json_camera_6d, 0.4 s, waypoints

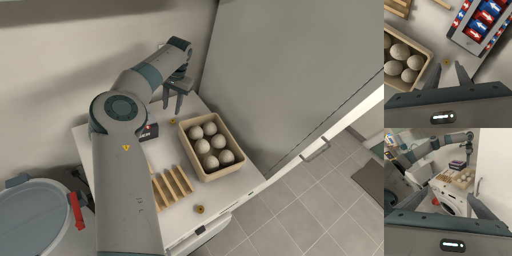R 514 148 436, -93 2 36, 31 -46 83, 128. L -86 -81 801, -17 63 76, -90 -41 14, 44. Base. Camera 701, 14 -59 -79
{"right": {"position": [0.514, 0.148, 0.436], "rotation": [-0.185, -0.889, -0.420, 0.310, -0.458, 0.833], "gripper": 0.128}, "left": {"position": [-0.086, -0.081, 0.801], "rotation": [-0.399, 0.662, -0.635, -0.901, -0.411, 0.137], "gripper": 0.044}, "base": [0.000, 0.000, 0.000]}

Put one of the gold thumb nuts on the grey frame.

{"right": {"position": [0.513, 0.148, 0.436], "rotation": [-0.186, -0.888, -0.420, 0.311, -0.459, 0.832], "gripper": 0.128}, "left": {"position": [-0.086, -0.038, 0.868], "rotation": [-0.365, 0.708, -0.604, -0.919, -0.377, 0.112], "gripper": 0.044}, "base": [0.000, 0.000, 0.000]}
